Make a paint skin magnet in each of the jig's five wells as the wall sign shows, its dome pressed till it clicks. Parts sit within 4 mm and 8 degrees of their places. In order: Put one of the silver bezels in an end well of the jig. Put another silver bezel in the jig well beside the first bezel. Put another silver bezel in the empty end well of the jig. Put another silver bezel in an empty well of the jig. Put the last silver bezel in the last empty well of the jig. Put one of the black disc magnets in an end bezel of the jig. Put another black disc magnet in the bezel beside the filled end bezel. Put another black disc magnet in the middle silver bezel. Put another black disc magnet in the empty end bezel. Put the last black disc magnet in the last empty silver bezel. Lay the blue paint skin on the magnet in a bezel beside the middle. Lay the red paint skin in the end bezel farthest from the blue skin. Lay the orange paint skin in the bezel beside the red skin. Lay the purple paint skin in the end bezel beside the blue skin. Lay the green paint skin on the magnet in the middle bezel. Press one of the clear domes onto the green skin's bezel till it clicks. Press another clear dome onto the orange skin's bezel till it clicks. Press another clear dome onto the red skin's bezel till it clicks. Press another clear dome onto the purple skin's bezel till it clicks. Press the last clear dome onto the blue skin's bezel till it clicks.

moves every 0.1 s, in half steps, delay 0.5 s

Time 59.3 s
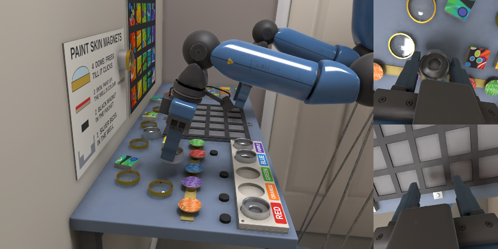C521 R545575492475597502509500600058e638534489 L499577403475597502509500600051e592530387

L583506466
L568514471
L550520479
L528522489
L511518496
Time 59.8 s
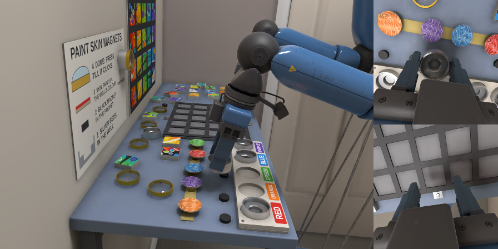C521 R545575492475597502509500600058e638534489 L524577393475597502509500600051e617535382

L504510499
hold
L500500500
hold
L500500500
